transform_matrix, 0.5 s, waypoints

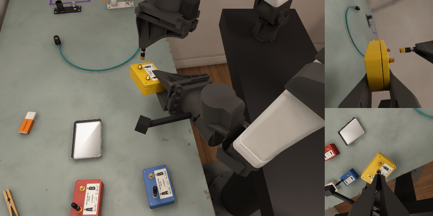R 408 -102 207, 15 21 -97, -52 -81 -26, 7. L 384 -72 127, 42 -90 -14, -13 -21 97, 27. Camera 381 296 559, -2 -56 -83, -100 2 1
right matrix: 0.842 -0.519 0.145 0.408 -0.539 -0.815 0.215 -0.102 0.007 -0.259 -0.966 0.207; gripper: 0.007
left matrix: 0.898 -0.133 0.420 0.384 0.388 -0.215 -0.897 -0.072 0.209 0.968 -0.141 0.127; gripper: 0.027

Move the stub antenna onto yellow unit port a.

right matrix: 0.885 -0.446 0.135 0.395 -0.465 -0.860 0.208 -0.074 0.024 -0.247 -0.969 0.212; gripper: 0.000
left matrix: 0.898 -0.133 0.420 0.384 0.387 -0.215 -0.896 -0.072 0.210 0.967 -0.141 0.128; gripper: 0.017
